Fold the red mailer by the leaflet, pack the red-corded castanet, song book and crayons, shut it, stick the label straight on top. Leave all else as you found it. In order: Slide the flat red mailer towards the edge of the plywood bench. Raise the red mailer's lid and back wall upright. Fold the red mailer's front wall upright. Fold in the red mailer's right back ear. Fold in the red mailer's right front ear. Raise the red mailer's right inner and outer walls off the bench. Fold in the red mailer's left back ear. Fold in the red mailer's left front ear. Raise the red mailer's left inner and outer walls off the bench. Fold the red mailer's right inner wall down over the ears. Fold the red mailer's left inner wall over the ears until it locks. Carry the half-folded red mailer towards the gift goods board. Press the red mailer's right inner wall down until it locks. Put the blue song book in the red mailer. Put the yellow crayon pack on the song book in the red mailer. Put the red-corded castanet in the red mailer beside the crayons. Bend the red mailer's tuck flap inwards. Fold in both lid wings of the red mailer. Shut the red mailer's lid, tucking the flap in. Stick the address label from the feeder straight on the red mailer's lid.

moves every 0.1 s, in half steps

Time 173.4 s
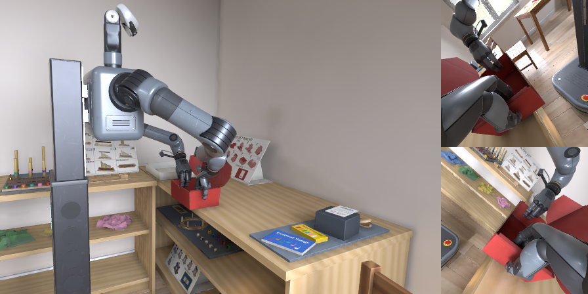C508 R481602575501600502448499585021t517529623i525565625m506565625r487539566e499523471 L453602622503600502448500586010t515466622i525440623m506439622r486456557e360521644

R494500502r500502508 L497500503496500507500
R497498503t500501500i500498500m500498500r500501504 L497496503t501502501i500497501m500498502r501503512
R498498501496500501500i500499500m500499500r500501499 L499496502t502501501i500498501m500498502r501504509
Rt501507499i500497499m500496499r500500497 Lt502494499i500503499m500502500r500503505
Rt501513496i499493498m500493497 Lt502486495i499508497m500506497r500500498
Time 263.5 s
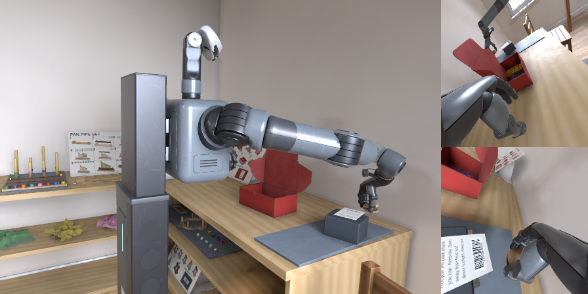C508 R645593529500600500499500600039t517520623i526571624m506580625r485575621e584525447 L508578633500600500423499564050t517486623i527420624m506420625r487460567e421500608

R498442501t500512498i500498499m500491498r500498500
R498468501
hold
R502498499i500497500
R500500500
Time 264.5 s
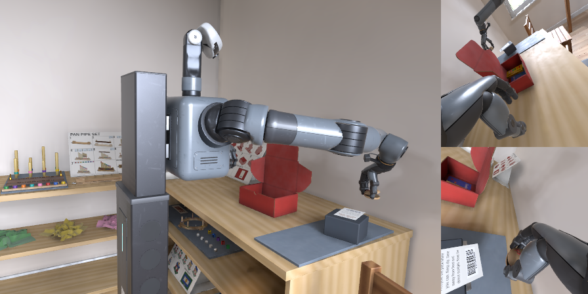C508 R645579529500600499499501600039t517520624i526571625m506580625r485575621e584518445 L508575633500600500423499564050t517486623i527420624m506420625r487460567e421496608

R499446498e499452498 L498446499e501444498
R500448500e499452498 L498448501e501446498
R500456500e500458500 L500458500e500456500
R500458500e500458500 L502458499e500458500
R498458501e500458500 L500458500e500458500
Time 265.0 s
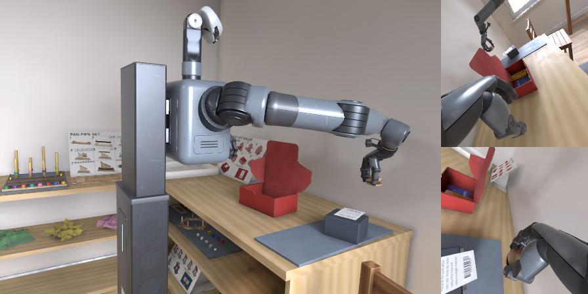C508 R645566529500600499499501600039t517520624i526571625m506580625r485575621e584506445 L508562633500600500423499564050t517486623i527420624m506420625r487460567e422483607

R500458500e500456500 L500456500e500458500
R499462498e500460500 L499460498e498462501
R500470500e499464502 L499470498e496472501
R500486500e498480501
Re501494502
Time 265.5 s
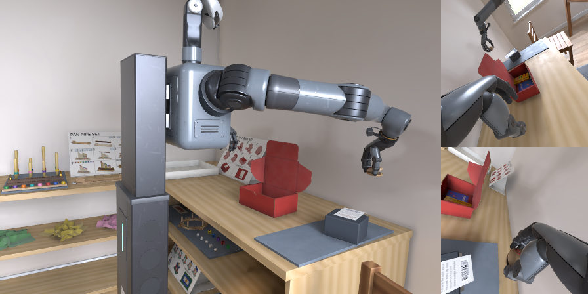C508 R645558529500600500499500600039t517520624i526571625m506580625r485575621e584496445 L508553632500600500423499564050t517486623i527420624m506420625r487460567e421475608

L501500502
hold
hold
R482506503500496500500
R462516507500492500500
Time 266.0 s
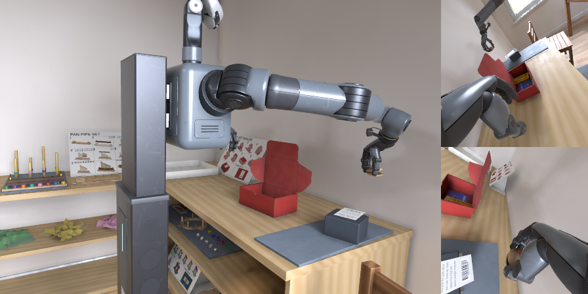C508 R644558529500600500498500600039t517520624i526571625m506580625r485575621e584497445 L508553633500600500423499564050t517486623i527420624m506420625r487460567e421475608

R439530512500488500500
R417540517500484500500
R401550517501480502500
R397552518501478502500
R395552519500478500500e495512485
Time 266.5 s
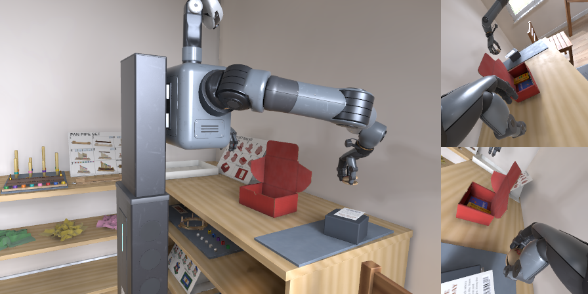C508 R622569533500600500482500598039t517520624i526571625m506580625r485575621e582501437 L508553633500600500423499564050t517486623i527420624m506420625r487460567e421475608

R394552522500478500500e495514489
R396550523500478500500e494520495
R395548527501478502500e498518509
R401538538501480502500e501520523
R408528555500482500500e501522539
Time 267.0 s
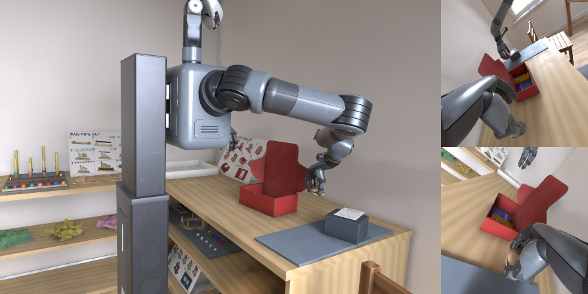C508 R593582541500600500463500593039t517520624i526571625m506580625r485575621e582505439 L508553633500600500423499564050t517486623i527420624m506420625r487460567e421475608

R418516573500484500500e501522558
R422506586500484500500e500516571
R423500592502486499500t500513498m500490498e498516582
R424500594502486499500t500515497i500496499r500497499e492514584
R425500591500488500500t500517496i500495499m500489497r500497499
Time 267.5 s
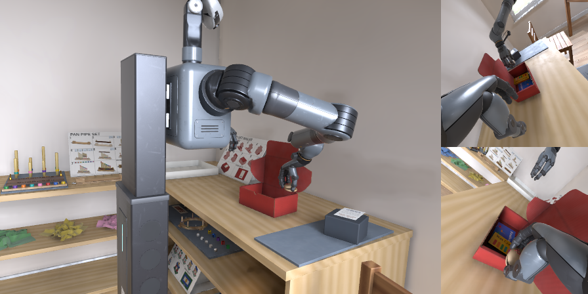C508 R574584561500600500451500587039t517520624i526571625m506580625r485575621e581510458 L508553633500600500423499564050t517486623i527420624m506420625r487460567e421475608

R423500592500488500500t501518496i500494499
R425500591502486499500i500495499
R427502591502486499500i500495499
R439514575502490499500e462508580
R451528559502492499500
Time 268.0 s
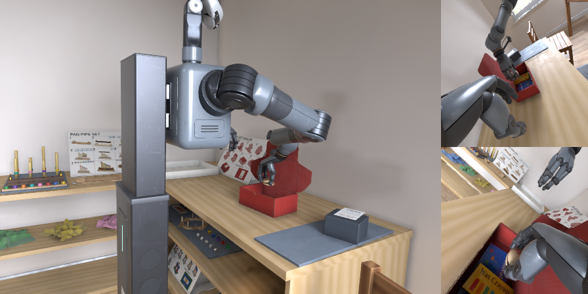C508 R553586587499600500440500580039t517520623i526571624m506580625r485575621e572514483 L508553633500600500423499564050t517486623i527420624m506420625r487460567e421475608

R473546535
R488560516
R499566502
R502562499
R502550499t500515497i501497499m500490498r500498500
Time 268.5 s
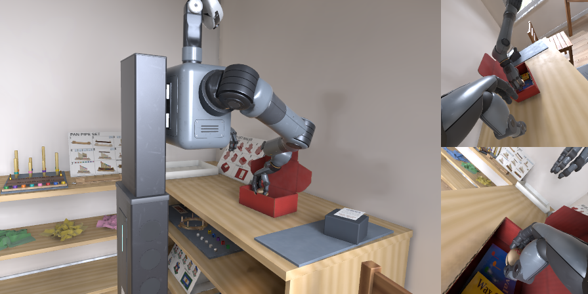C508 R549601592499600500439500579039t517520623i526571624m506580625r485575621e563522491 L508553633500600500423499564050t517486623i527420624m506420625r487460567e421475608

R500538500t500517496i500496499m500489497
R500528500t500515497i501497499m500490498
R499522498t500512498i501498500r500498500
R501514498i501498500
R500508500t500511498i501498500m500490498
